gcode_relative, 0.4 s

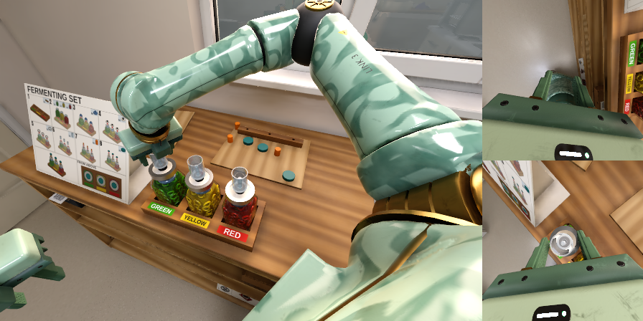R 545 -113 190, 45 1 -89, 1 -100 0, 54. L 403 149 168, 17 2 -98, 9 -100 0, 40. Base. Head -40 45. Camera 143 -52 519, 54 -45 -71, -64 -77 0

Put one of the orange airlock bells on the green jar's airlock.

T1 G91 G1 X3.5 Y-10.1 Z43.0 A-0.1 B0.4 C0.0 S54.4
